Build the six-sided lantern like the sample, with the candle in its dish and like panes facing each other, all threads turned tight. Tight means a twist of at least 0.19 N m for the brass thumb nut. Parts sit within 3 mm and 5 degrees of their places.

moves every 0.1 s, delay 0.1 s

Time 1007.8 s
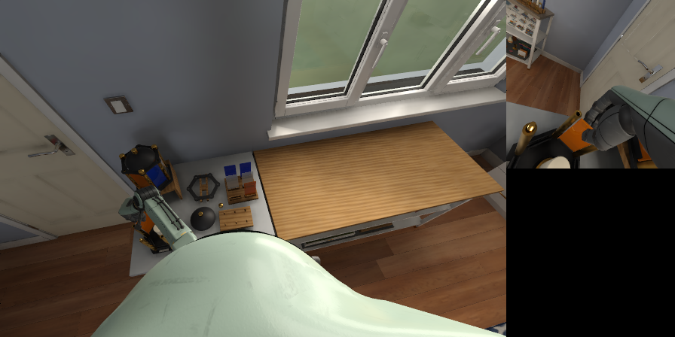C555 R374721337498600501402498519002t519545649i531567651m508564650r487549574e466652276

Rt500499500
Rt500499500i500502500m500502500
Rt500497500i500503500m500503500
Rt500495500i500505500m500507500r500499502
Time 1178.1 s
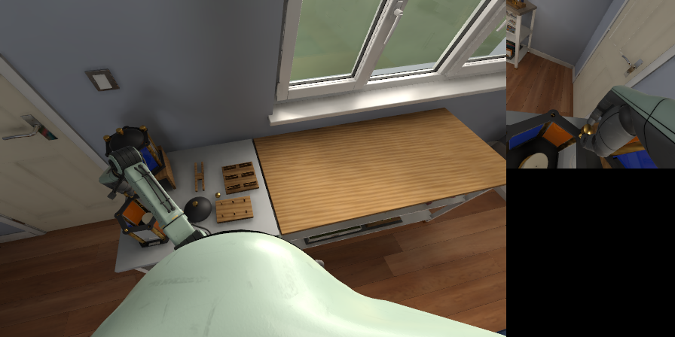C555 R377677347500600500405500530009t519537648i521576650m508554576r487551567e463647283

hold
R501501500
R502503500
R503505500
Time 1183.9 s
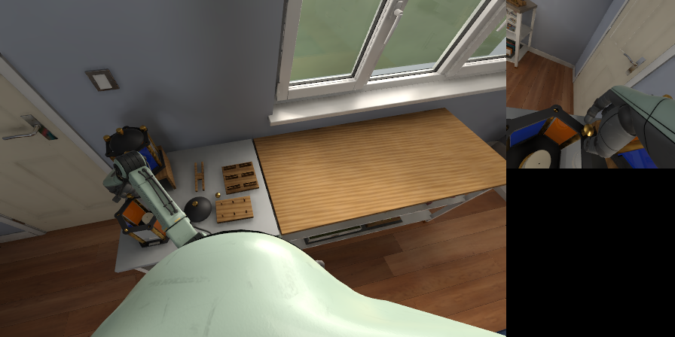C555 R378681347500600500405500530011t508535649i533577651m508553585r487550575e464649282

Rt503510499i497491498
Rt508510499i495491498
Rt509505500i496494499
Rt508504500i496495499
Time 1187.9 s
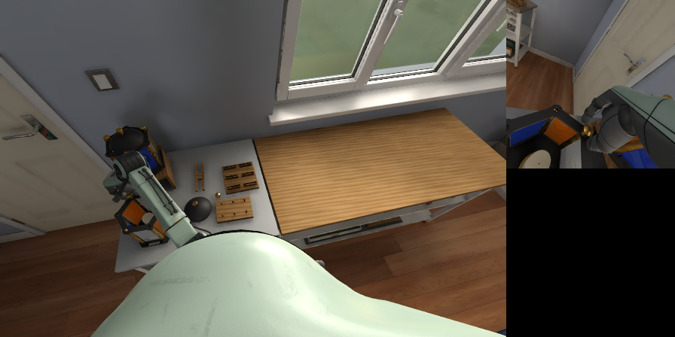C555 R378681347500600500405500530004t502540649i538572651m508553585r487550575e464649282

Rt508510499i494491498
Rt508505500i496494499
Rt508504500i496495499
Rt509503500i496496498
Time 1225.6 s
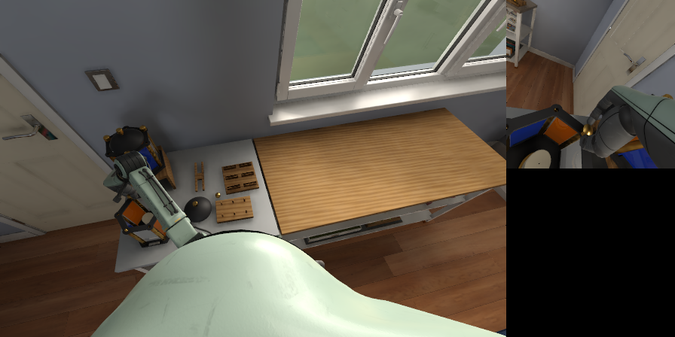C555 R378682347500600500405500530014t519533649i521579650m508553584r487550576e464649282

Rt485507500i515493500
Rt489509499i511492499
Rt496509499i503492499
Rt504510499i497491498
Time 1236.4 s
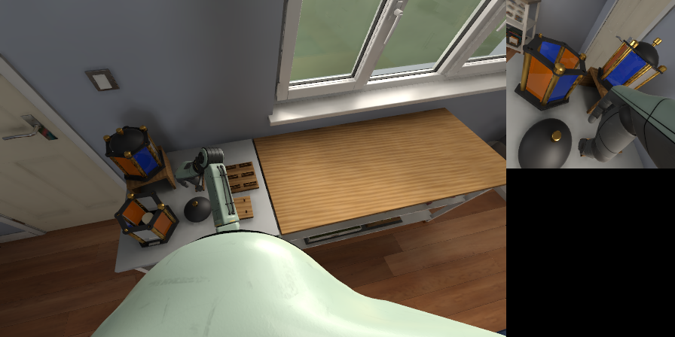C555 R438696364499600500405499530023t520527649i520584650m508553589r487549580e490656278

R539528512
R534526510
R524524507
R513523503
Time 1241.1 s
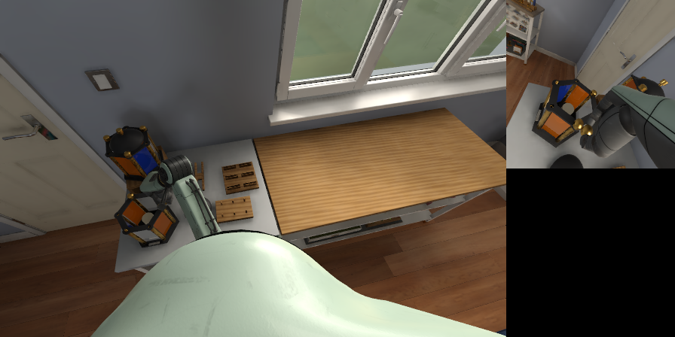C555 R415673336500600501405500530010t520535649i521575650m508554576r487551568e485659268

R459495468
R458499467
R459499467
R464500471
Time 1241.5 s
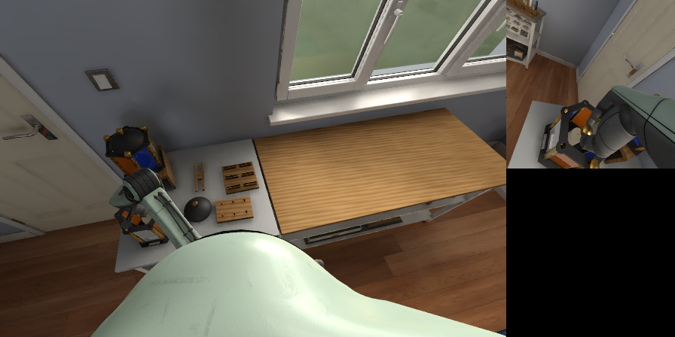C555 R396671322501600500405501530010t520535649i521575650m508554576r487551568e479658265

R470502477
R480507484
R490513491
R497513497
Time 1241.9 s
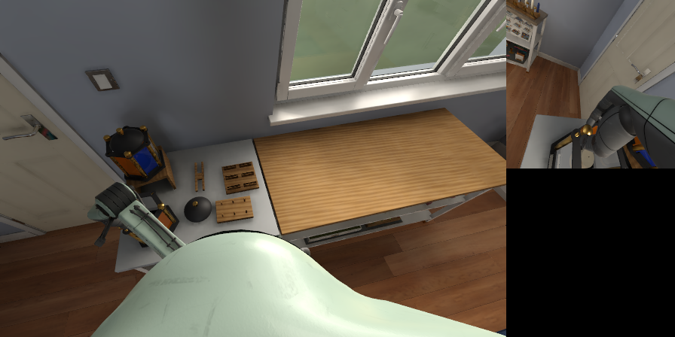C555 R385673313501600500405501530010t520535649i521575650m508554576r487551568e474658263

R499509499
R500504500
R500501500
hold
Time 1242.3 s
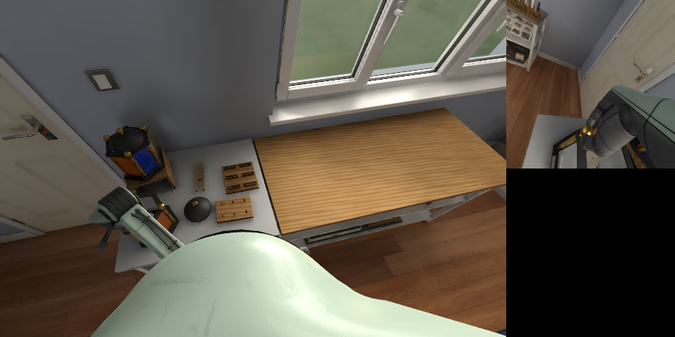C555 R384677312500600500405500530010t520535649i521575650m508554576r487551568e476658262

hold
R500501500
R500503501
R500505501
R501505500
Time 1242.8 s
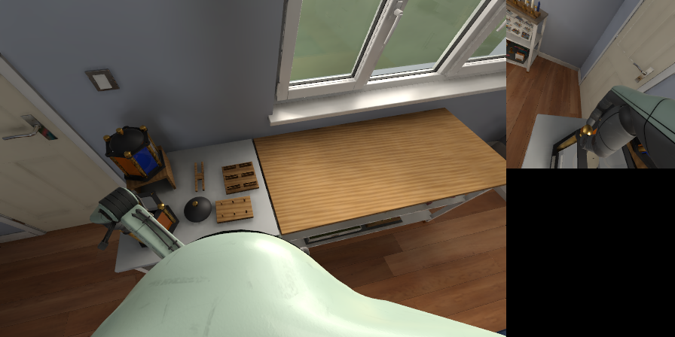C555 R384678313500600500405500530010t520535649i521575650m508554576r487551568e476658261

R501505500
R500505500
R500505500
R500504500
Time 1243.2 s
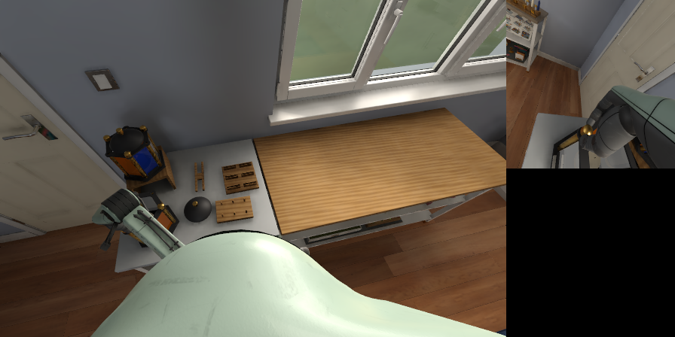C555 R384680313500600500405500530010t520535649i521574650m508554576r487551568e477659261

Rt502508498i500494499r500501499
hold
R500501500
hold
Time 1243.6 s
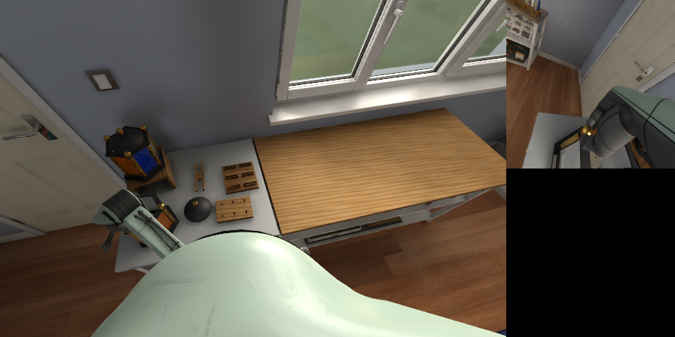C555 R384681313500600500405500530010t520535649i521574650m508554576r487552567e477659261

Rt501505499i501495499m500500501r500500501
Rt500496500i500503500m500500502r500499502
Rt499495500i501505500m500500503r500499503
Rt494497500i506503500m500500504r500499503
Rt487502500i512499500r500500503
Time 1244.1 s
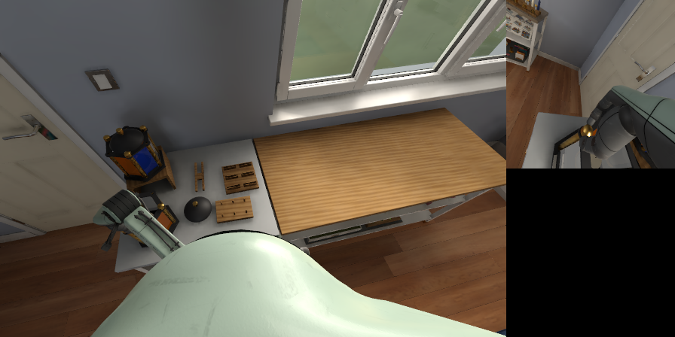C555 R384681313500600500405500530015t520531649i522578650m508554578r487551569e477659261

Rt484507500i515494500m500500503r500500502
Rt487509500i511492500r500500502
Rt495509500i504492499m500500502
Rt503509499i497491498
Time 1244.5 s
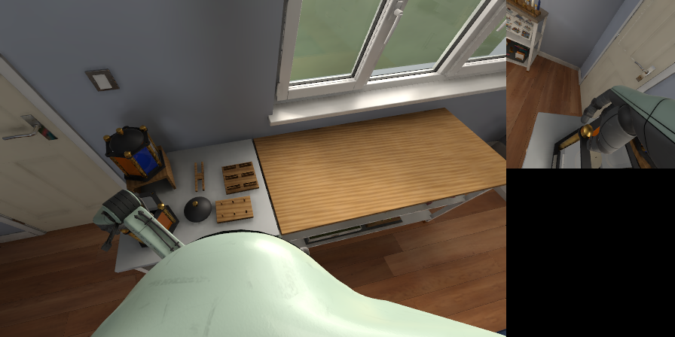C555 R384681313500600500405500530006t503538649i538572650m508554582r487551572e477659261

Rt508510499i495490498r500500501
Rt509505500i496493499m500500501
Ri496495499
Rt508504500i495496498
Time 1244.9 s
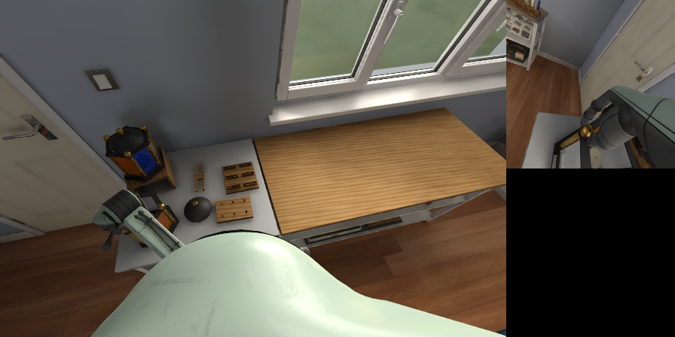C555 R384681313500600500405500530000t505542649i535567650m508554583r487551573e477659261

Rt509504499i494496497
Rt511504498i494496497r500499501
Rt512504498i494496497m500500501
Rt512505498i493495498
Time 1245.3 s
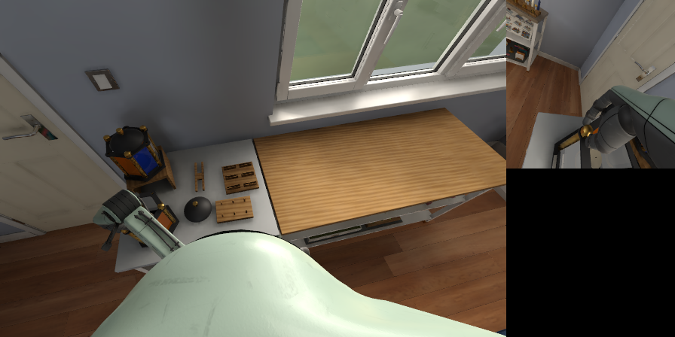C555 R384681313500600500405500530005t509538649i530571650m508554584r487550574e477659261

Rt511507498i494494498
Rt510508498i496493498
Rt505499500i497501500
Rt503496500i499504500
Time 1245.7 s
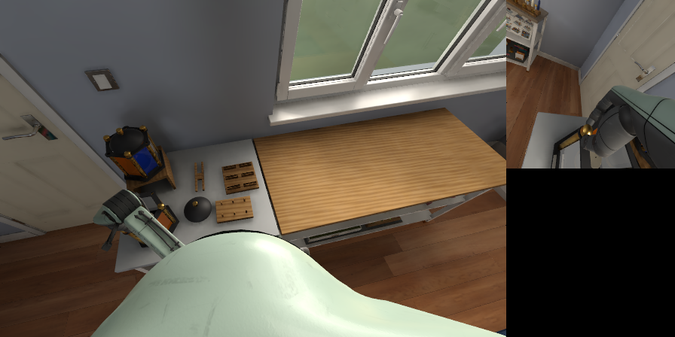C555 R384681313500600500405500530010t518535649i522574650m508554584r487550574e477659260

Rt502496500i500505500
Rt497497500i503503500
Rt490501500i510500500
Rt484505500i514495500
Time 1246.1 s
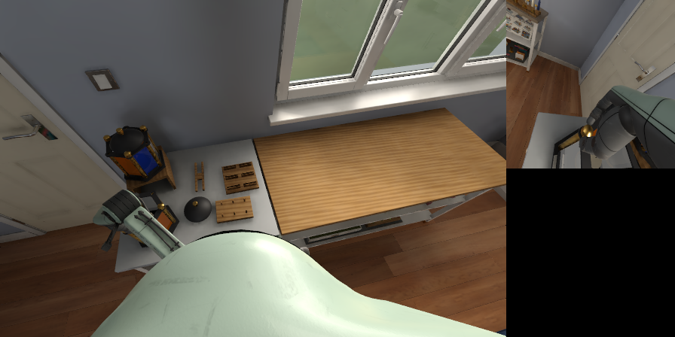C555 R384681313500600500405500530016t518531649i523578650m508554584r487550574e477659261

Rt485508500i514492500
Rt492509500i507492500
Rt501509500i500491499
Rt507510499i495490498
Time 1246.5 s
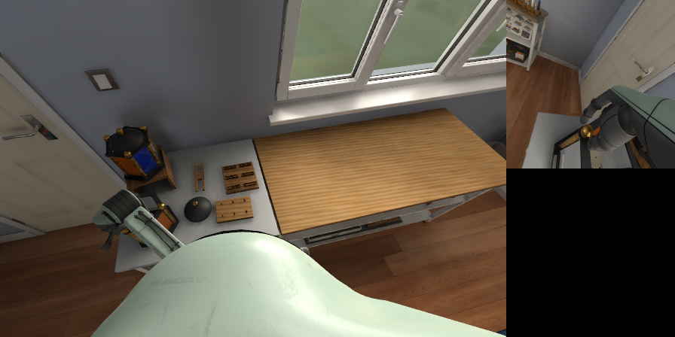C555 R384681313500600500405500530002t503540649i538569650m508554584r487550574e477659261

Rt508509499i494491498
Rt508505499i496495498
Rt509504500i496496498
Rt509504499i495496497
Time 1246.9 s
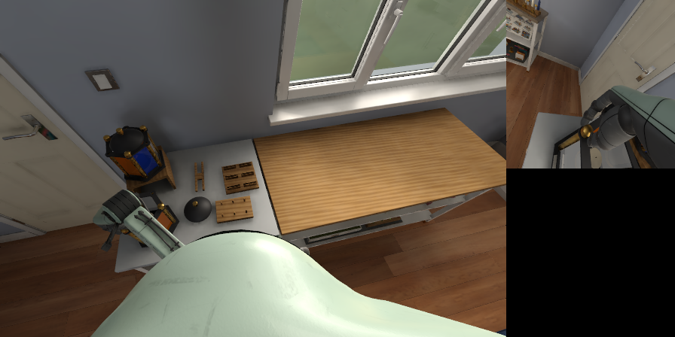C555 R384681313500600500405500530000t505542649i535567650m508554584r487550574e477659261

Rt510504499i494496498
Rt511504498i493496497
Rt511505498i493495498
Rt512507498i494494498
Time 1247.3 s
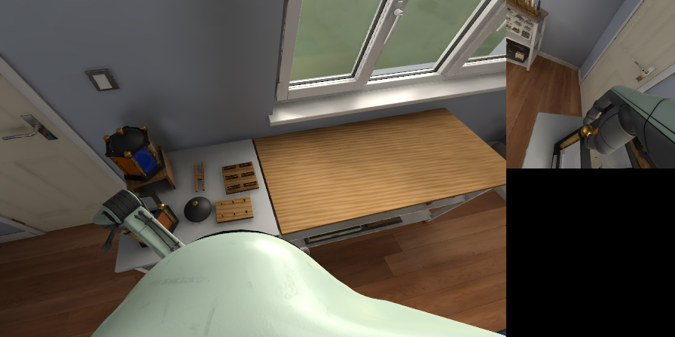C555 R384681313500600500405500530008t512536649i527572650m508554584r487550574e477659261

Rt510508498i495493498
Rt508509498
Rt503498500i498503500
Rt502495500i500505500
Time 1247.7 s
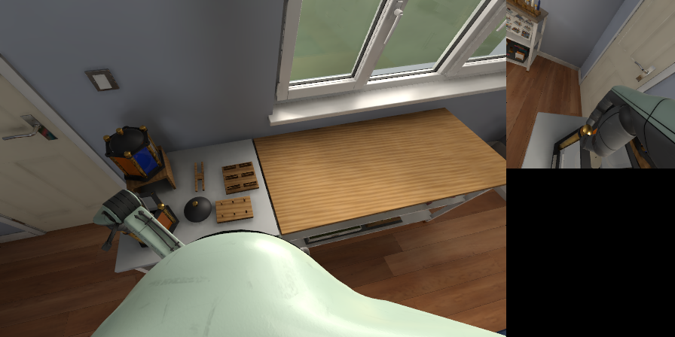C555 R384681313500600500405500530011t519534649i521574650m508554584r487550574e477659260

Rt500496500i502505500
Rt493499500i507502500
Rt486504500i512497500
Rt484508500i515493500
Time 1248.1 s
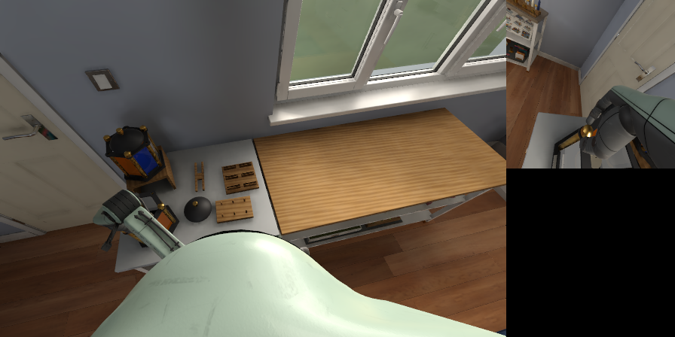C555 R384681313500600500405500530016t516531649i526578650m508554584r487550574e477659261

Rt489509499i510492499
Rt497509499i503492499
Rt504509499i496491498
Rt508509499i494490498
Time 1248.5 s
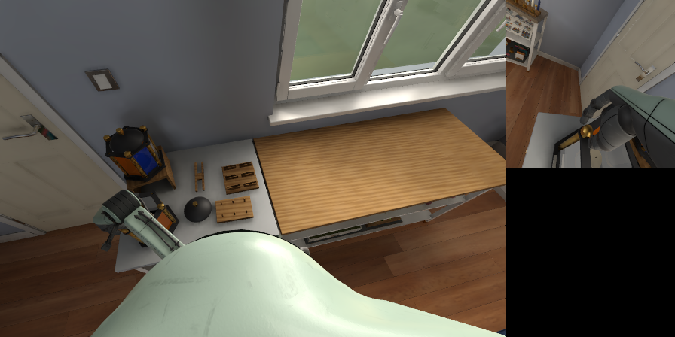C555 R384681313500600500405500530000t504542649i537568649m508554584r487550574e477659261

Rt508505500i495494499
Rt508504500
Rt509504500i496496498
Rt510504499i495496497
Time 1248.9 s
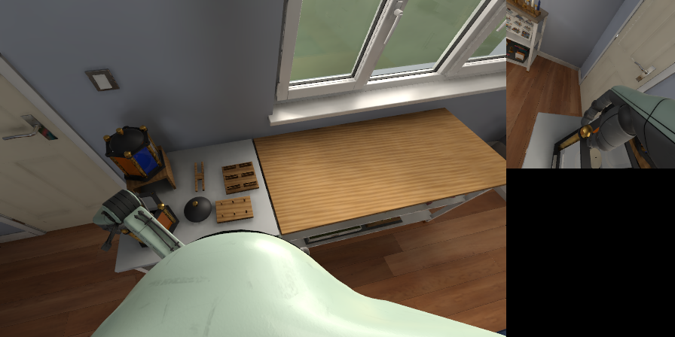C555 R384681313500600500405500530002t506540649i534568650m508554584r487550574e477659261

Rt511504498i494496497
Rt512505498i493495497
Rt511506498i493494498
Rt510507498i494493498
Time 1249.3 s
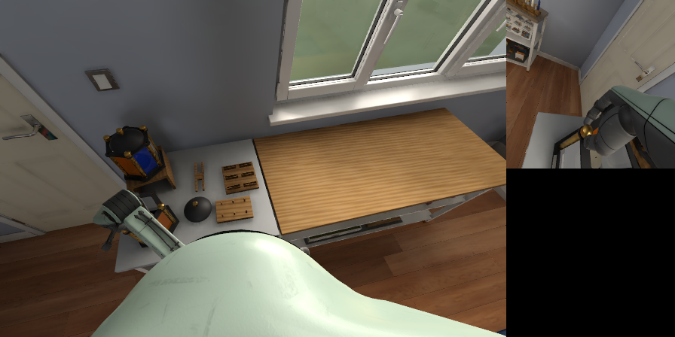C555 R384681313500600500405500530008t514536649i526573650m508554584r487550574e477659260

Rt509508498i496493498
Rt504499500i497502500
Rt502496500i499505500
Rt501496500i501505500
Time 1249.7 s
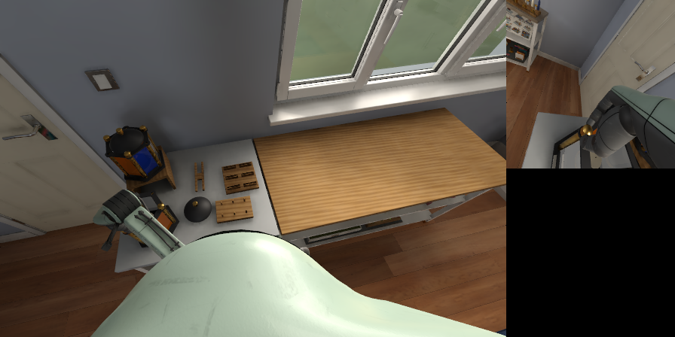C555 R384681313500600500405500530011t519534649i521575650m508554584r487550574e477659261

Rt496497500i505503500
Rt489501500i511499500
Rt484506500i514494500
Rt486509500i513492500
